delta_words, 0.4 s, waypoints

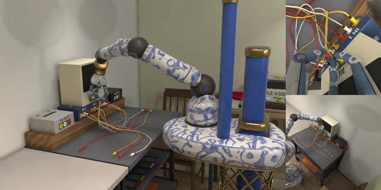R -271 432 1651, -21 96 20, -91 -26 33, 23, tips 0 -34 147, 11 6 147, -10 6 147. Base. Camera 608, 0 25 97, 100 2 0

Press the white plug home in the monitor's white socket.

R right 13 up 27 away 4 tipnear 3 cw 1 close 3t500500500i498500499m502501498 B500500500
